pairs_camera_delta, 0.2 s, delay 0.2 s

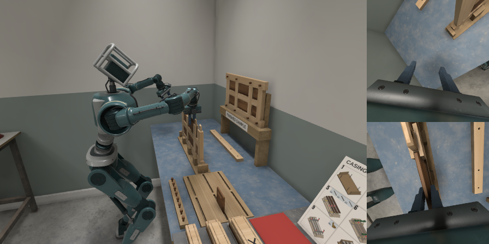R 57 4 1369, 1 91 42, 98 -10 19, 15. L -124 -174 1730, 39 79 48, -59 61 -52, 59. Base. Camera 692, -3 -94 -33

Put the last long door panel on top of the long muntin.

R: position x=+0 y=+4 z=+2 rotation rx=-0.4 ry=+0.0 rz=+0.0 grip=-15 | L: position x=+0 y=+0 z=+0 | base forward=+0 left=+0 turn_left=+0.0
